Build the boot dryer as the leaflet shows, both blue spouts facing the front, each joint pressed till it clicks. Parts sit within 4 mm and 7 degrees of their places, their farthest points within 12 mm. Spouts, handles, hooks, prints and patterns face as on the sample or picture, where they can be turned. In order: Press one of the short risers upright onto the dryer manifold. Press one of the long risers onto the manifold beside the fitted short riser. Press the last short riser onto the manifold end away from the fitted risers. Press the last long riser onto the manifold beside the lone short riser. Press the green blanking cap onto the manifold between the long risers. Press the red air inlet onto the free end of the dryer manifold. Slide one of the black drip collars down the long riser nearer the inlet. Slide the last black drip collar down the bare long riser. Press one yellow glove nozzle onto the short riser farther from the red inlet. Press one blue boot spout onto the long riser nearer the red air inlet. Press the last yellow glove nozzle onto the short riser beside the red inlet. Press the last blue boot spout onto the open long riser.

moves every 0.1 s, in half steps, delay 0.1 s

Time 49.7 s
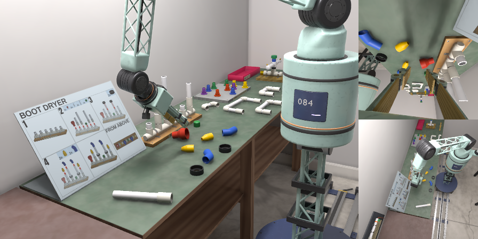C520 R492628605544568558426491566055e490458564

R474508387491534505500
R475508389491534505500
R474508390493534504500
R473508388493534504500
R474508387491536505500
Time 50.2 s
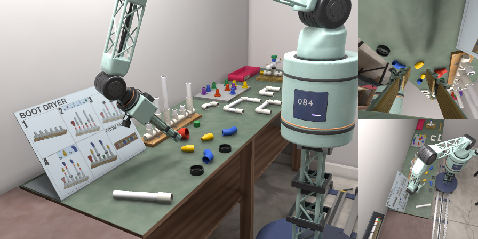C520 R485631576555572542448491585055e489464556

R475508389491538505500
R473506388491538505500
R472506387491538505500
R473506388492540506500
R474506395490542507500
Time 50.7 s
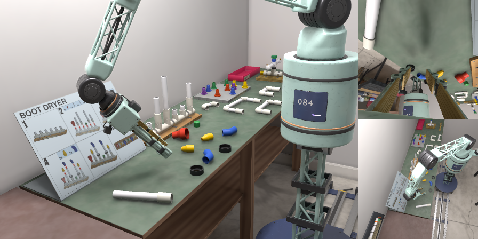C520 R478632546562576521476493597056e489471550

R474504399489544505500
R475504403489542505500
R474508405491540505500
R478508408491536505500
R480512420491526505500
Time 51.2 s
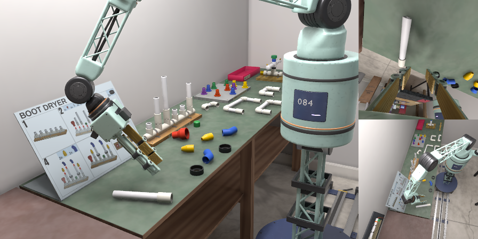C520 R471633520561579496511496599055e489474547

R486514437495514503500
R494520458496508502500
R499520476
R501514493
hold
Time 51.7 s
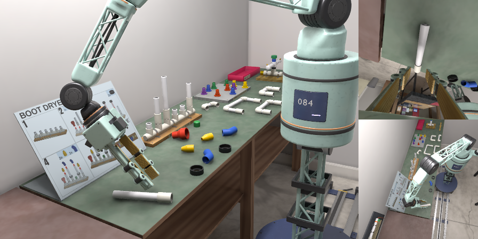C520 R469638505559580487522499597055e489479543

hold
hold
R506506499
R513516498
R521528496
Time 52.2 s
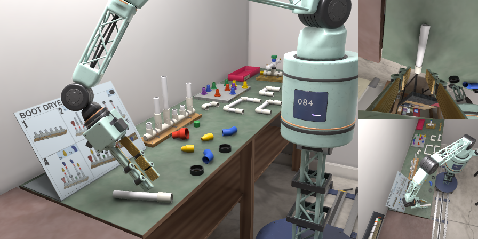C520 R469639505558580486523500597055e489479543

R524536495
R526538494
R526534494
R522528495
R518522495498500501460
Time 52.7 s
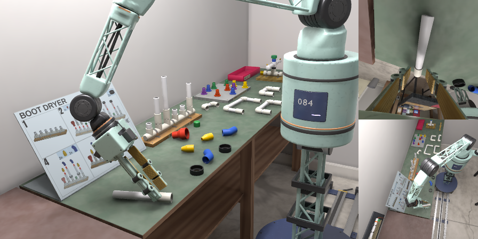C520 R475647503559580486523500597055e488483541

R512516496498500501460
R508510498500500500460
R504506500500500500460
R501502502500500500469
hold
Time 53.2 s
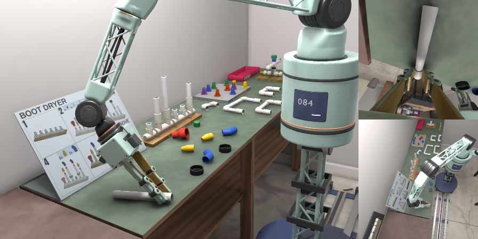C520 R478651503559580486523501597030e488485539

R500502500
hold
hold
R502488504
R505474511501504502500
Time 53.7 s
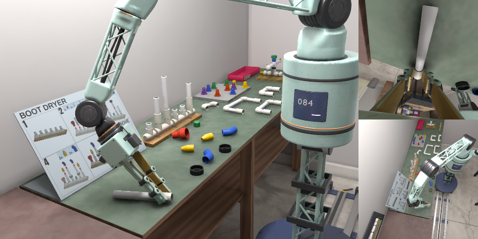C520 R478651503559580486523501597029e488485540

R512464532503510505500
R520462553503518510500
R525466572505524513500
R529472584508528516500
R530476590511530517500
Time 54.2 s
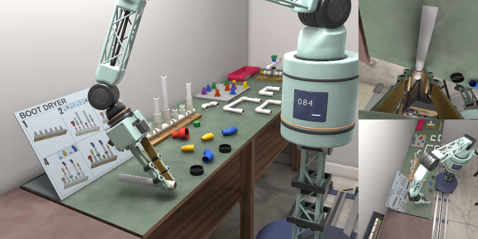C520 R482643513550584480535501594029e491468548

R528478596515528517500
R526478601517526516500
R527480603519526515500
R526482605519524515500
R525484606522524516500
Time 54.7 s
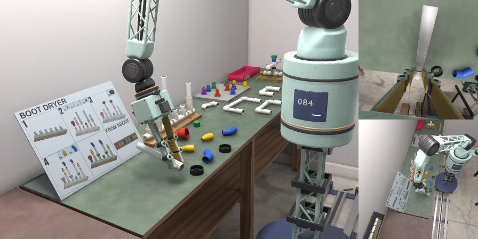C520 R490638538530593477560501580029e496446565

R522484605523522515500
R520484606523522515500
R518486605523520515500
R517488608525520514500
R517492608527520513500
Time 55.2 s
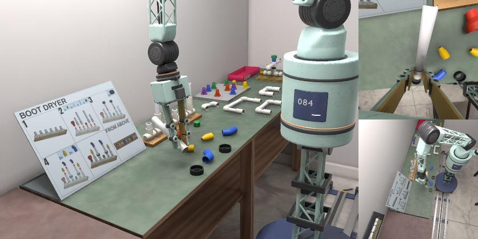C520 R495633567511599488576500565029e501432579

R518494607526518516500
R521498608526516516500
R521500608529516517500
R518498610530516516500
R513496610532516515500
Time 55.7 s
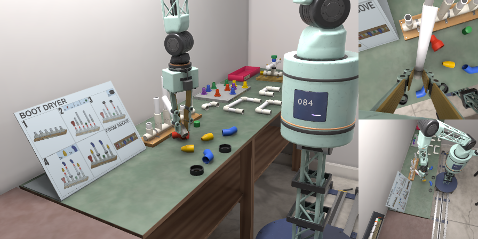C520 R498629596497600507586499551029e504427590

R506492609532516515500
R501492609535514516500
R497492609537514515500
R495490610539512514500
R494492608540512513500
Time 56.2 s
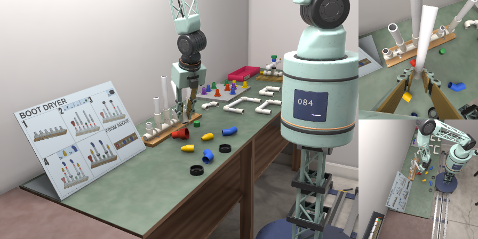C520 R500626625486594532592500539029e501429598

R492492605541510515500
R492492598543508514500
R492492596543508514500
R492494591542508512500
R492496589539508511500
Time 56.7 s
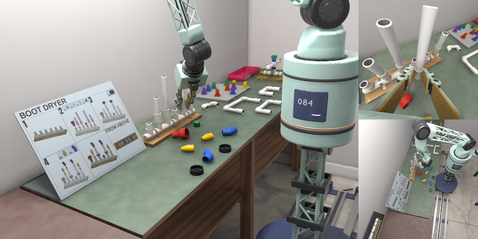C520 R500623652481577560595499531029e493442602

R492498582533508508500
R494500572524508508500
R495504561515508508500
R496508549508508507500
R497516530504506503500
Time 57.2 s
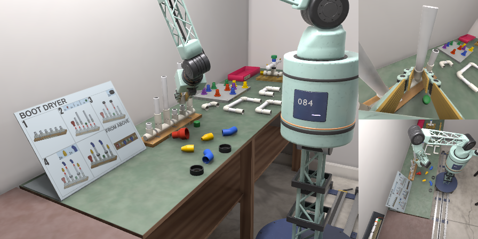C520 R499622673482560578597499524029e486457609

R496520515
hold
hold
hold
R500502500
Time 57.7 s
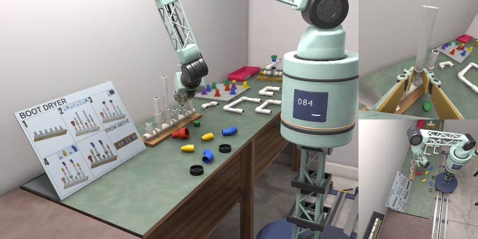C520 R499625678483558579598500521029e485461613

R500502500500502500500
R500500500
R500502500
R500508500
R499510498
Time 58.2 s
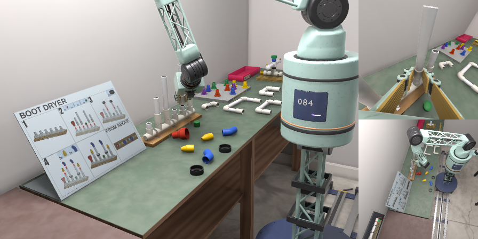C520 R499625678484559579598500520029e485461613

R499512498
R500512500
R500512500
R500510500
R500512500
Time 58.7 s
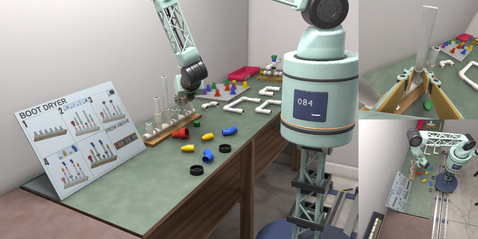C520 R499628678484558580598500520029e483464613

R500512500
R500512500
R500512500
R500512500
R500510500
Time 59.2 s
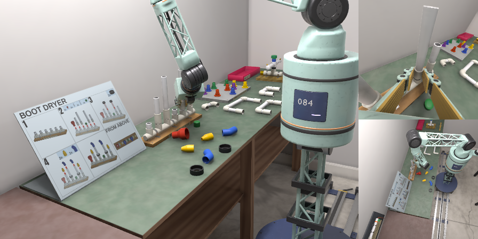C520 R499632678484558579598500520029e482468613

R500512500
R500516500497500499500
R500522500
R500526500
R501530502
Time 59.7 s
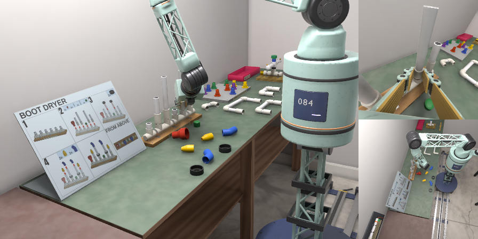C520 R499632678484557581598500520029e481470612

R498502501500500500500
R500500500498500501500
hold
hold
hold
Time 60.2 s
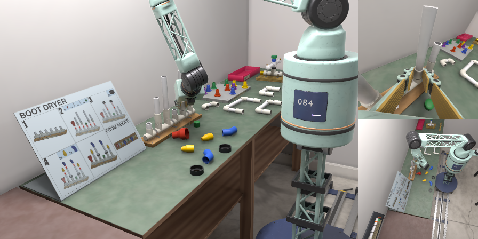C520 R499632678484557581598500520029e481470612

hold
R500500500497500499524
R500500500496500500500
hold
hold
hold
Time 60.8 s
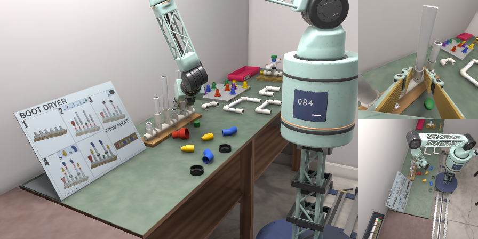C520 R499632678484558580598500520048e481469613

hold
hold
hold
R503494492
R504486482
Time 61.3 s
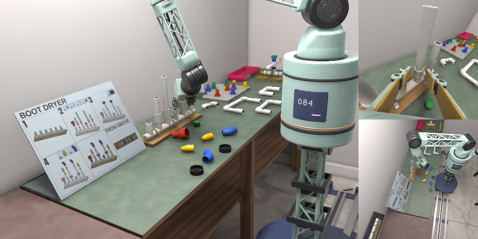C520 R499632678484559579598500520054e482469613

R507476465
R508466453
R513456437
R516448429
R515448432
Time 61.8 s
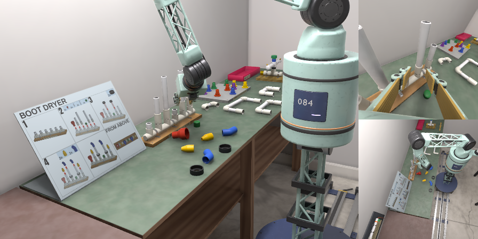C520 R501624666483559579598501520054e484461601

R514454439
R510464450
R509470460
R506480472
R504488482
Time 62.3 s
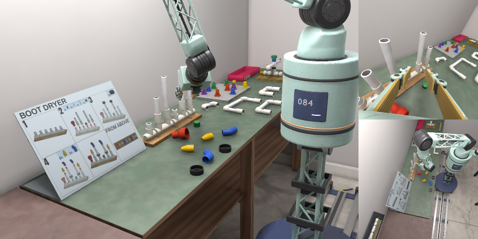C520 R504613652483559579598501520054e490449582

R500494491
hold
hold
hold
hold
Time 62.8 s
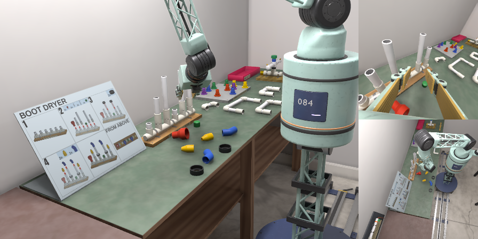C520 R504612650484559579598500520054e492447579

B494500500
B485500500
B473500500
B463500501
B454500501
B447500501
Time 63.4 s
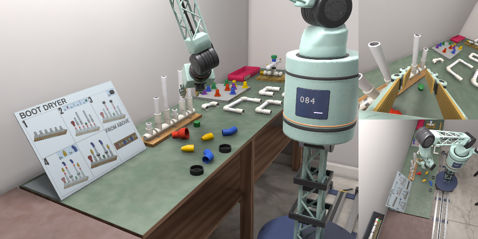C520 R510612658484558580598500520054e498447587

R501500502 B441500501
B437500501
B435500501
B436500501
B439500501
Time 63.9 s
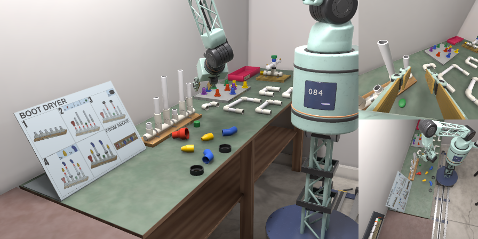C520 R527612684484559579598500520054e515447613

B443500501
B448500501
B456500501
B466501501
B477501500
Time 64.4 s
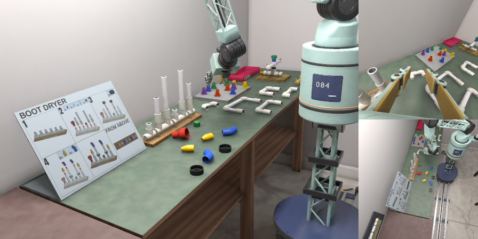C520 R543612708483559579598500521054e531447637

B488500500
hold
hold
hold
hold
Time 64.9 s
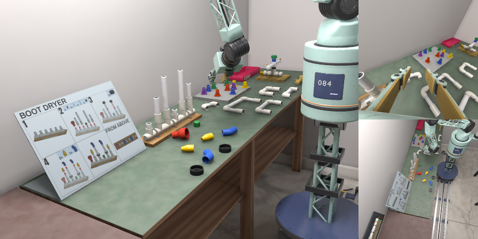C520 R546612712483559579598500521054e534447642

hold
hold
R497498490499498498503
R496496479497494499500
R489500465496486497500
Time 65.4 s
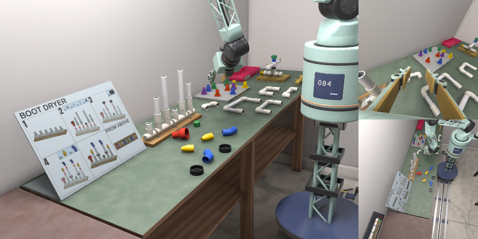C520 R546612711483559579598500522054e535447641

R482510455493480495500
R470522441490474494500
R467530430487468493500
R463538418487466491500
R462542412487464491500
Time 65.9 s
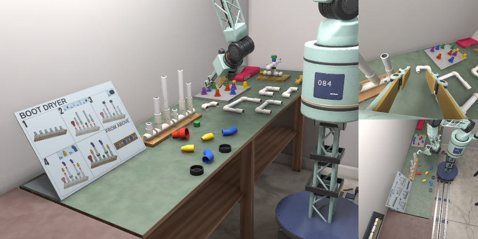C520 R539616697469565569590497543057e537446633

R464544406487464491500
R468544406485464492500
R469542408485464492500
R470540414485466492500
R472536427485468492500
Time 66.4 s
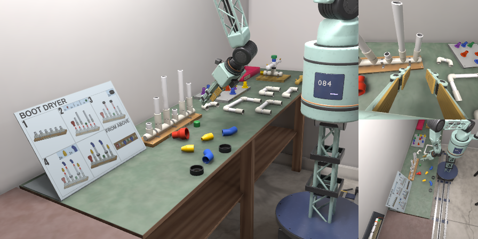C520 R530628673456574551573496568057e537451621

R477532442485470492500
R480528461486474494500
R482528473488480495500
R487526487492488497500
R492522497495494498500
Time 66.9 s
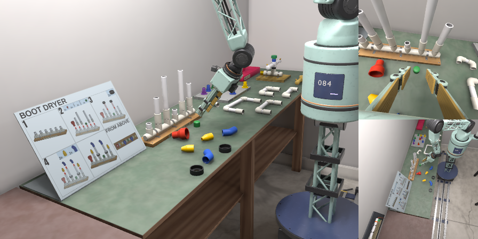C520 R525636661452580535557498582057e536454622

R495512503
hold
R500500500498498501500
hold
hold
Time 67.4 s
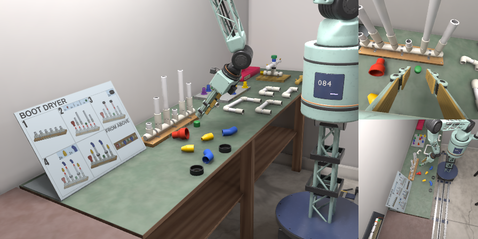C520 R524638661451581532555500583057e534456625

R496506502
R491516505
R483528511
R479536515
R475538517
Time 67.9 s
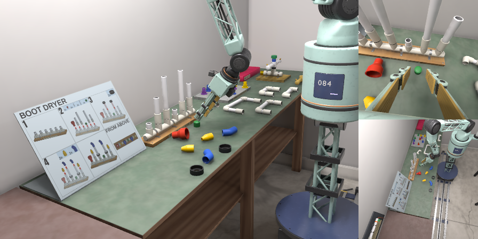C520 R521642662451581532555500583057e532459626

R478536514
R483528511
R487522509500500500460
R490516507500500500460
R493510504500500500460
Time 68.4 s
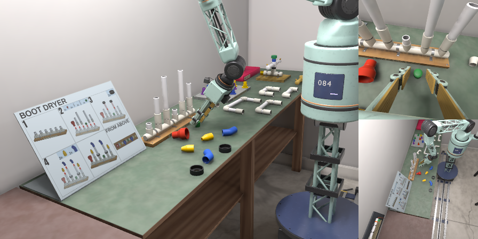C520 R516650666451581533555500583056e527467631

R496504502500500500460
R498500501500500500462
R500500500
hold
hold
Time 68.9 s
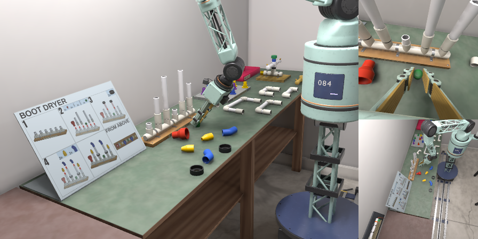C520 R516651666451581533555500583030e527469632

hold
hold
R500488500
R497474499498500501500
R488456495500498500500
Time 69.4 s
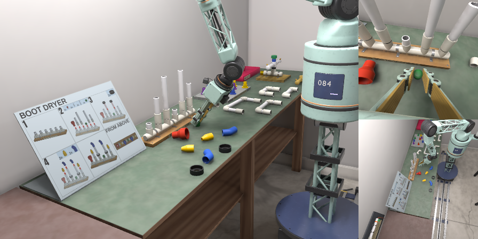C520 R516649666451581533555500583030e527468632

R476444492
R457432490
R443426493501500502500
R434430498
R435438504500500504500
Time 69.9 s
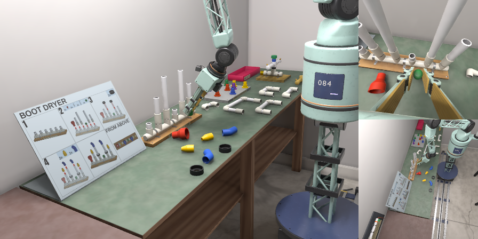C520 R506633664450581532554500584030e534450634

R437450507498500505500
R445464510
R453482508498500501500
R465500506499500498500
R479510504
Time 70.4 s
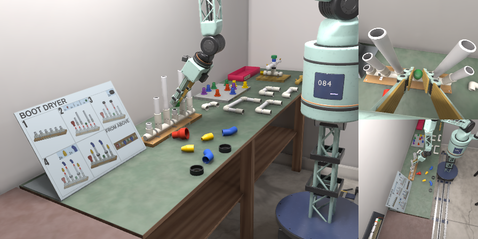C520 R491623667450580532555501584030e540438640

R492514502500500500500
R500510500500500500500
hold
hold
hold
hold
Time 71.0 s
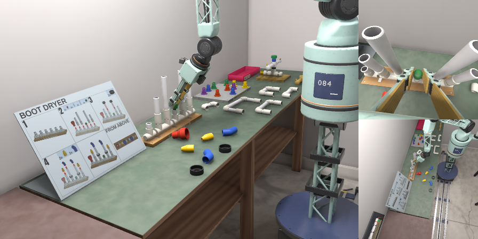C520 R489626667451581532555501584030e539440641

R500504500501500497500
R500508500
R500512500
R500512500
R500512500
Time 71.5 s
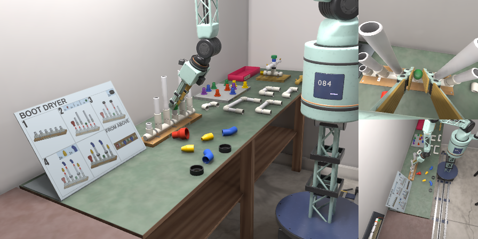C520 R489628667452581532555499584030e538441641

R500512500
R500512500
R500512500
R500512500
R500510500
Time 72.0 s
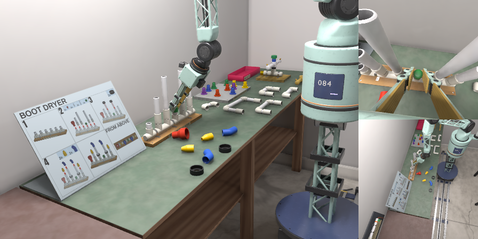C520 R489631667452581532555500584030e536444641

R500510500
R500512500
R500512500
R500512500
R500516500
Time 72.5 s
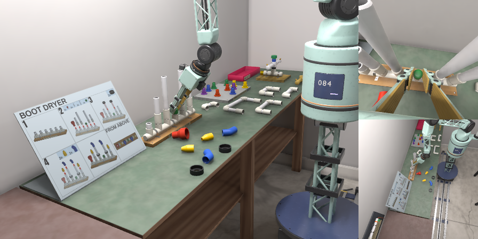C520 R489633667451581532555500584030e535446640

R500522500
R500526500
R500530500
R500536500
R500538500
R500544500
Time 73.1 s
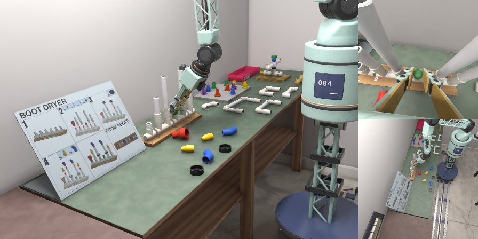C520 R489633667451581533555500583030e535447640

R497502499499500498500
hold
hold
hold
hold
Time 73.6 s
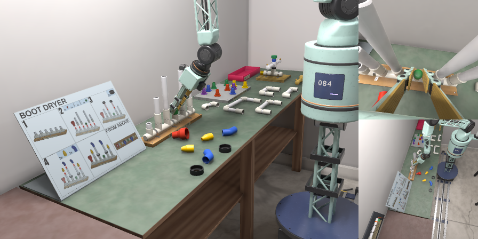C520 R489633667451581533555500583030e535447640

hold
R500500500
R500500500500500500500
hold
hold
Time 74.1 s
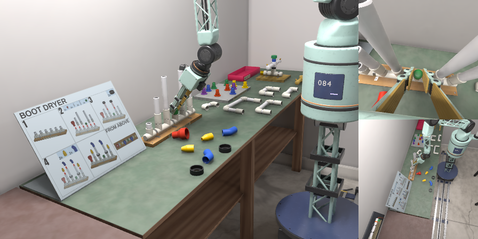C520 R489633667451581533555499583030e535447640

R500500500500500500515
hold
hold
hold
hold
